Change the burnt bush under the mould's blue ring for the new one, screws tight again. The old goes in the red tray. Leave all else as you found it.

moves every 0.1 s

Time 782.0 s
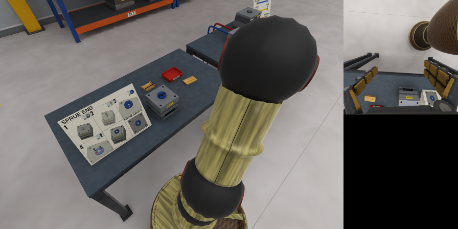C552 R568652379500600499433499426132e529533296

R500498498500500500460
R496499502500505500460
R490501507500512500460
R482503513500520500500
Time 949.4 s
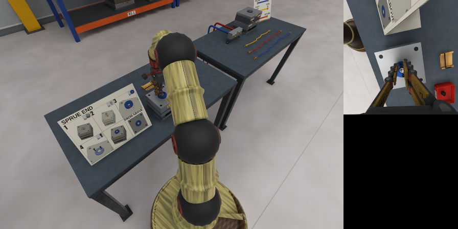C552 R481686436500600500439500579016e502563347

R500498499500442499500
R501498499500442500500
R501498499500441500500
R501498499500441499500
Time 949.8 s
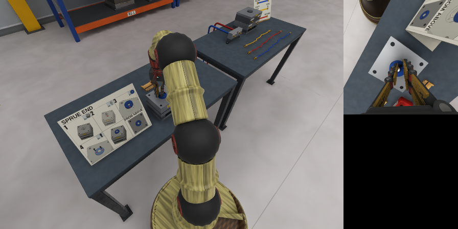C552 R481686436500600500400500508016e502563347

R500498499500441499500
R499498499500441499500
R499498499500441500500
R500498499500442500500
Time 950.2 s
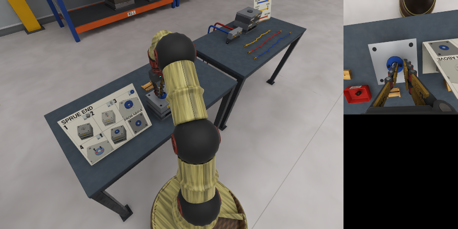C552 R481686436500600500427500431016e502563347

R500498499500442499500
R500498499500441499500
R499498498500441500500
R499498498500441500500
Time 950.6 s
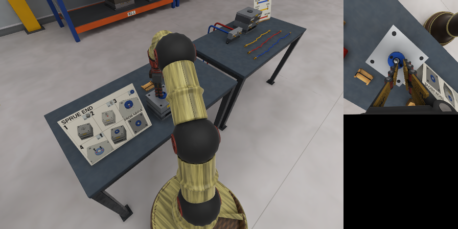C552 R481686436500600500502500400016e502563347

R500498498501442500500
R500498498501441499500
R500499498500441499500
R499499498500443499500
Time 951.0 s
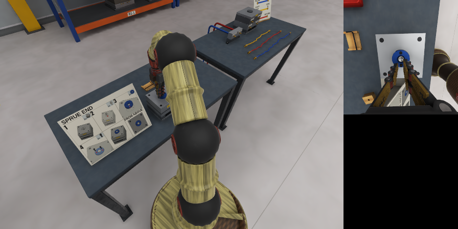C552 R481686436500600501575500434016e502563347

R500500498500452500500
R500500498500463500484
R500500498500479500500
hold
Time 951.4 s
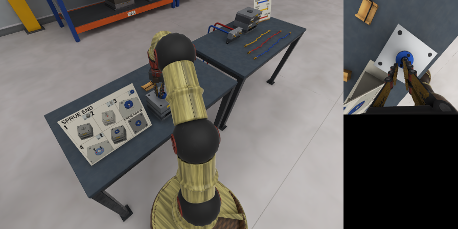C552 R481686436500600500598500480016e502563347

R500498499
hold
hold
hold
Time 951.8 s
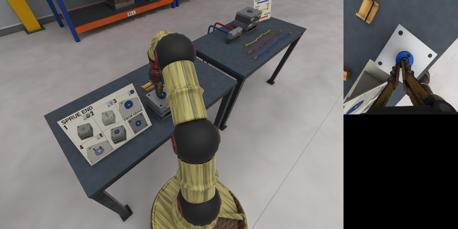C552 R481687436500600500598500483006e502564347

hold
R500498498500502500500
R500498498500513500500
R500498498500526500500
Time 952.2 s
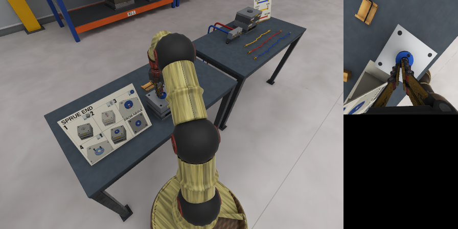C552 R481687436500600500597500476005e502564347

R500498499500541501500
R500498499500552501500
R500498499500558501500
R500498498500559500500
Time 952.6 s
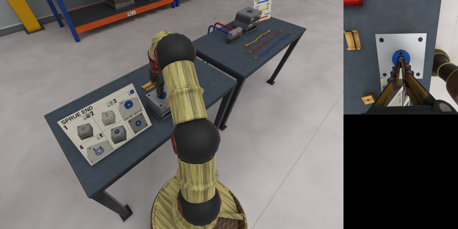C552 R481687436500600500561500420005e502564347

R500498498500559500500
R500498498500559500500
R500498498500559501500
R500498498500559501500
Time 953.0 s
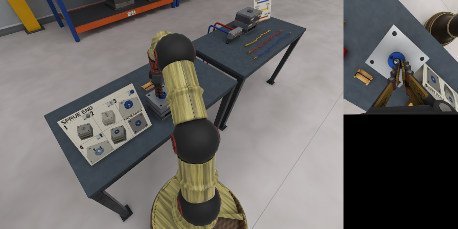C552 R481687436501600500481500402005e502564347

R500498498500558501500
R500498498500558501500
R500498498500559501500
R500498498500559501500
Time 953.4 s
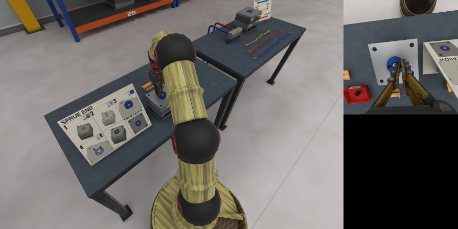C552 R481687436500600500415501447005e502564347

R499498498500559501500
R499498498501559501500
R499498498501559501500
R499498498500558501500
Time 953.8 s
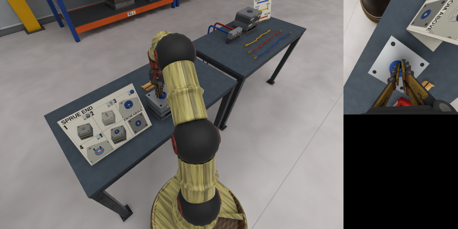C552 R481687436501600501404500528005e502563347

R499498498500558501500
R499498498500559501500
R499498498501559501500
R499498498501559501500
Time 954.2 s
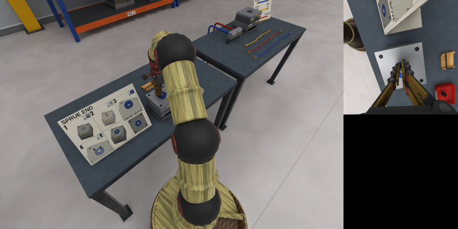C552 R481687436501600500456500590005e502564347

R499498499501559501500
R499498499500559501500
R499498499500559501500
R499498499501555501500
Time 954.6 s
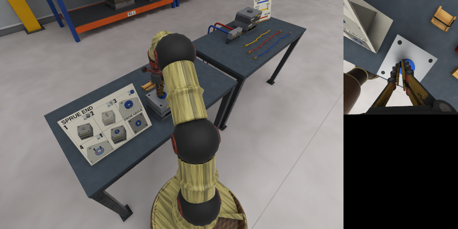C552 R481687436500600500537500593005e502564347

R499498499501535500500
R500498499501514500500
hold
hold
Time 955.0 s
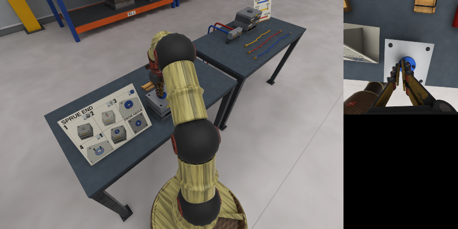C552 R481687436500600501564499576005e502563347

R500498499500500500510
hold
hold
hold
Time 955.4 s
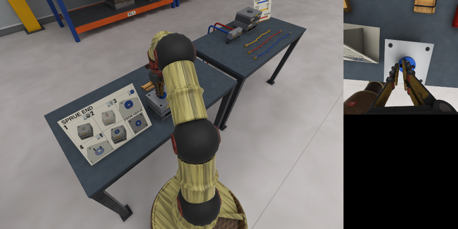C552 R481686436500600500565499576014e502563347

R500499498
hold
R500498498500496500500
R500497498500476500500
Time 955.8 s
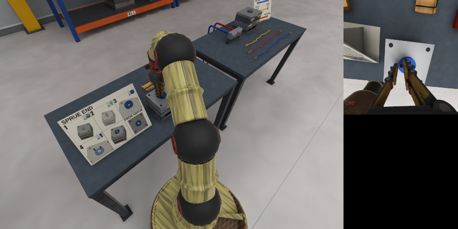C552 R481687436500600500563500578016e502563347

R501496498500455500500
R501496498500444500500
R501497498500442499500
R501497499500441499500
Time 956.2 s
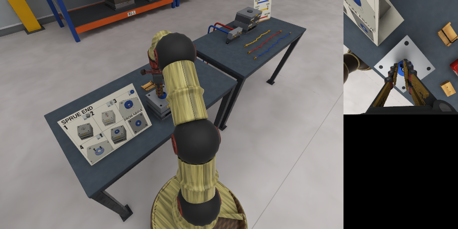C552 R481686436500600500487500599016e502563347

R501498499500441500500
R501498499500441500500
R501498499500442499500
R500498499500442499500
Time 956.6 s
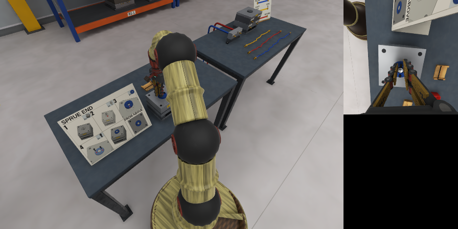C552 R481686436500600501418500557016e502563347

R500498499500441499500
R500498499500441500500
R500498499500441500500
R500498499500441499500
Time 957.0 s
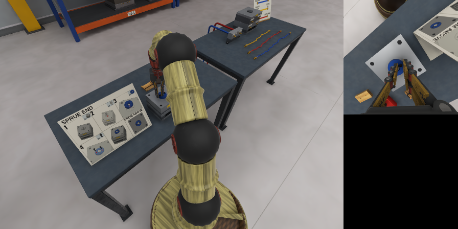C552 R481686436500600500403500477016e502563347

R500498499500441499500
R500498499500442499500
R500498499500442500500
R499498499500441500500
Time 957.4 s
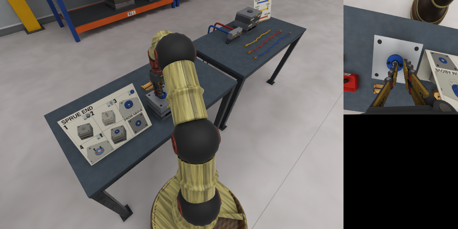C552 R481686436500600500451500413016e502563347

R499498499500441500500
R500498498500441499500
R500498498501441499500
R499498498501441499500
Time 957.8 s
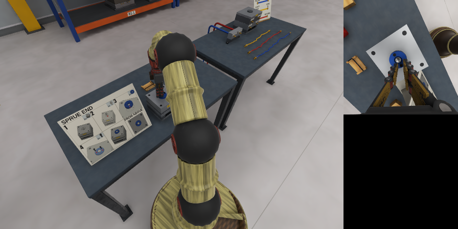C552 R481686436500600501532501405016e502563347

R499498498500442500500
R500499498500442500500
R500499498500443499500
R500500498500451499500
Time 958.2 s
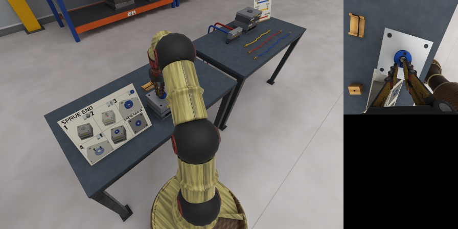C552 R480686436500600500591500458016e502563347

R500500498500463500484
R500500498500479500500
hold
hold
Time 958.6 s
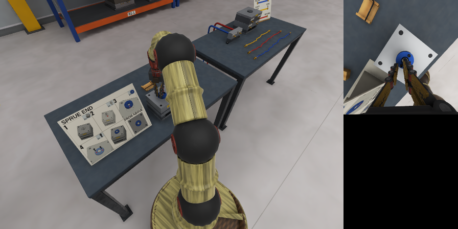C552 R480687436500600500599500483013e502564347

hold
hold
hold
hold
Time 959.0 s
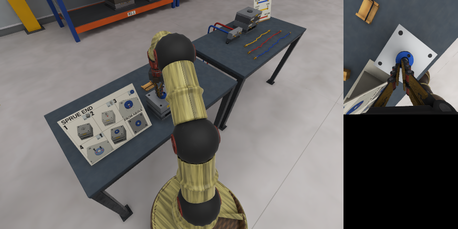C552 R480687436500600500598500483005e502564347

R500498498500502500500
R500498498500513500500
R500498498500526501500
R500498499500541501500
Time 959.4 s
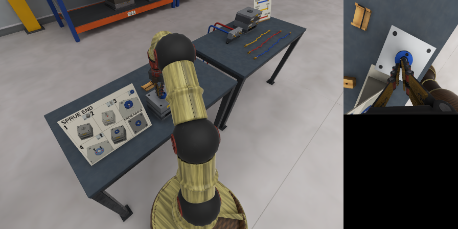C552 R481687436500600500591500459005e502564347

R500498499500553501500
R500498499500558500500
R500498498500559500500
R500498498500559501500
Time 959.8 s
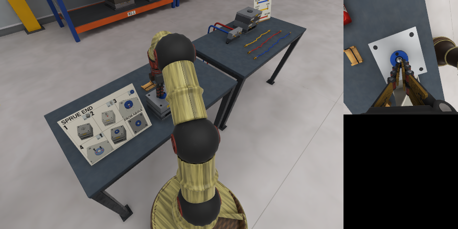C552 R481687436501600500533500406005e502564347

R500498498500559501500
R500498498500558501500
R500498498500558501500
R500498498500559501500
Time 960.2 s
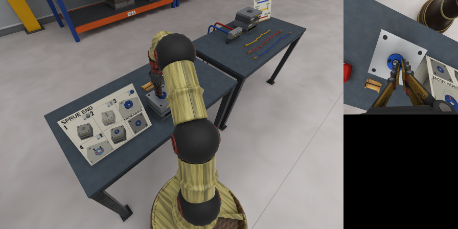C552 R481687436500600501453501412005e502564347

R500498498500559501500
R500498498500559501500
R500498498500559501500
R499498498500559501500
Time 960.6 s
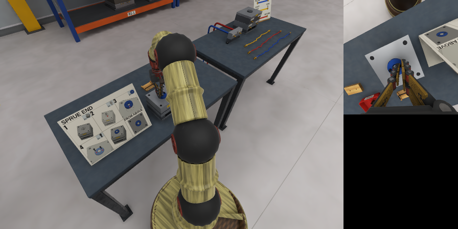C552 R481687436501600500403501476005e502564347

R499498498500559501500
R499498498500559501500
R499498498501558501500
R499498498501558501500
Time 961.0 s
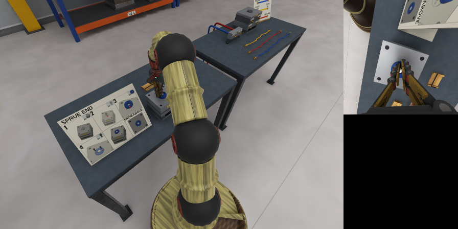C552 R481687436501600500412501547005e502564347

R499498498501559501500
R499498498500559501500
R499498498500559501500
R499498499501559501500
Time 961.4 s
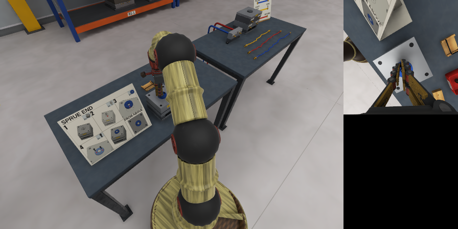C552 R481687435501600500486500599005e502564347

R499498499501559501500
R499498499501558501500
R499498499500555501500
R499498499500536501500
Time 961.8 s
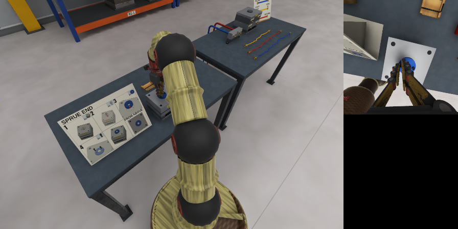C552 R481687436500600500560500580005e502564347

hold
R500498499501502500500
hold
hold
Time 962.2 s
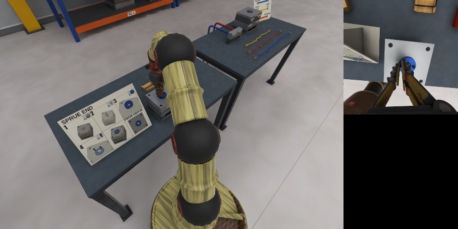C552 R481687436500600500564500577005e502564347

R500498499500500500510
hold
hold
hold
hold
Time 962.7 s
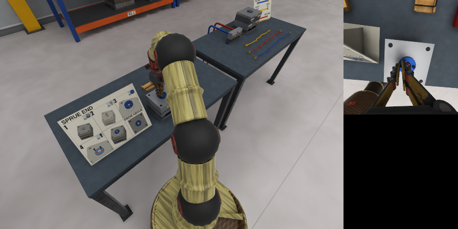C552 R481687436500600500564500577005e502564348

hold
hold
hold
R500498498500496500500
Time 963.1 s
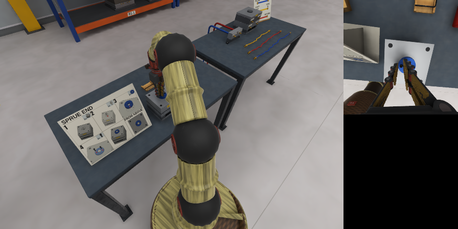C552 R481687436500600500564500577016e502564347

R501498498500477500500
R501497498500456500500
R501496498500444500500
R500496498500441500500
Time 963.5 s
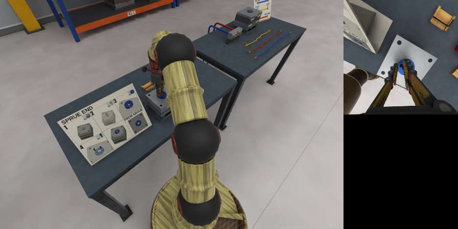C552 R481687436500600500529500596016e502563347

R501497498500441499500
R501498499500441499500
R501498499500441500500
R500498499500441500500
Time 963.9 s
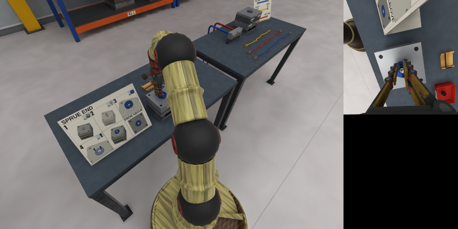C552 R481686436500600500439500579016e502563347

R501498499500441500500
R500498499500441499500
R500498499500442499500
R500498499500442499500
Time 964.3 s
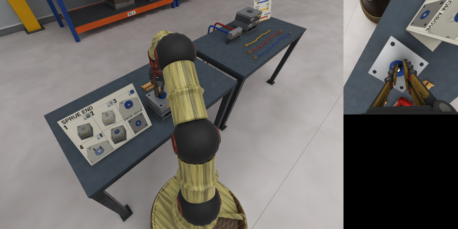C552 R481686436500600500400500508016e502563347

R500498499500441500500
R500498499500441500500
R500498499500441500500
R500498499500441499500
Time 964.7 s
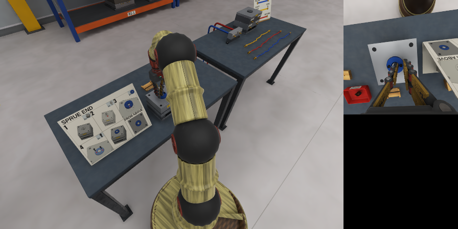C552 R481686436500600500427500432016e502563347

R499498499500441499500
R499498498500442500500
R499498498500442500500
R500498498501441500500
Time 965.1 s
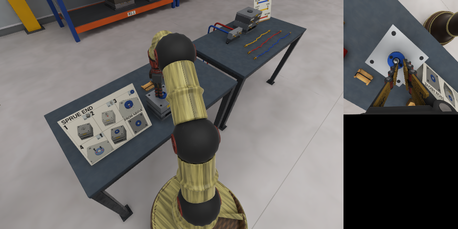C552 R481686436500600500501500400016e502564347

R500498499501441499500
R500498498500441499500
R499499498500441499500
R500500498500443500500
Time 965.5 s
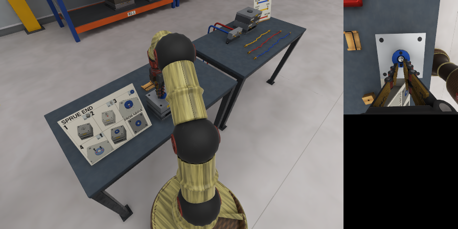C552 R481686436501600500575500434016e502563347

R500500498500452500500
R500500498500463500484
R500499498500479500500
hold
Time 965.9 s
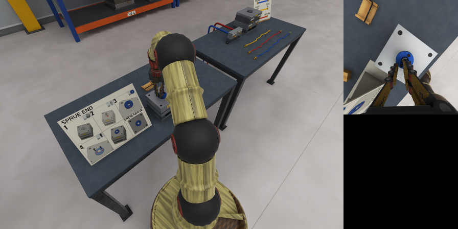C552 R480687436500600500598500482016e502564347

hold
hold
hold
hold
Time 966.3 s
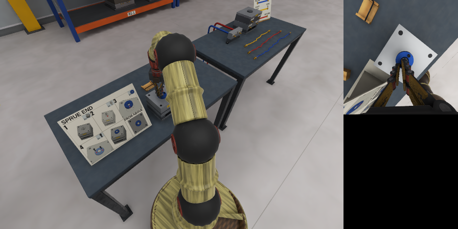C552 R481687436500600500598500483006e502564347

hold
R500498498500502500500
R500498498500513500500
R500498498500526500500
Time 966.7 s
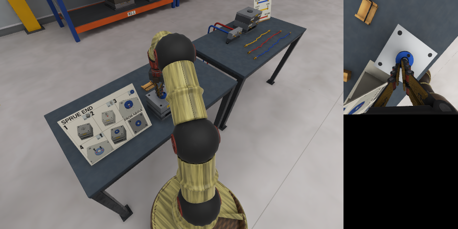C552 R481687436500600500597500476005e502564347

R500498499500541500500
R500498499500552501500
R500498499501558501500
R500498498501559501500
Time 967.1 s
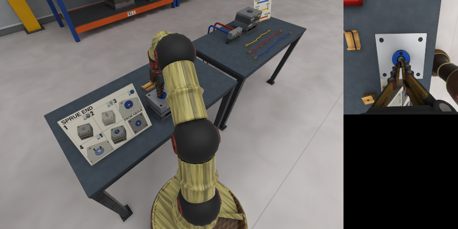C552 R481687436500600501560500420005e502564347

R500498498500559500500
R500498498499559501500
R500498498500558501500
R500498498500558501500
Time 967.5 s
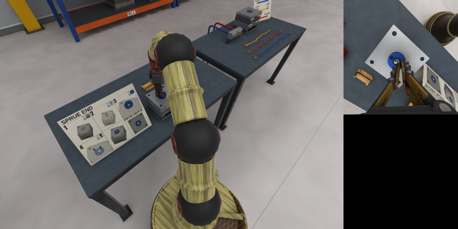C552 R481687436500600501482501402005e502564347

R500498498500559501500
R500498498500559501500
R500498498500559501500
R500498498500559501500
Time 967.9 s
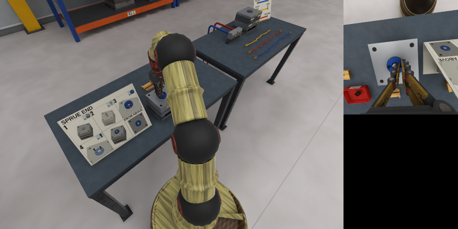C552 R481687436501600501421501439005e502564347

R499498498500559501500
R499498498501559501500
R499498498501558501500
R499498498500558501500
